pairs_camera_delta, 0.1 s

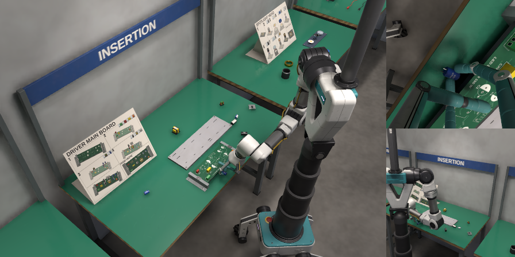R 165 228 1877, -29 53 80, -79 -60 11, 40, tips 0 53 154, 14 5 202, -10 5 200. Base. Camera 1513, 0 -70 -71

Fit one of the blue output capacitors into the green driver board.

position x=+0 y=-6 z=-6 grip=-15 thumb thumb_x=+0 thumb_y=+0 thumb_z=+0 index index_x=-9 index_y=-2 index_z=-2 middle middle_x=+10 middle_y=-3 middle_z=-3
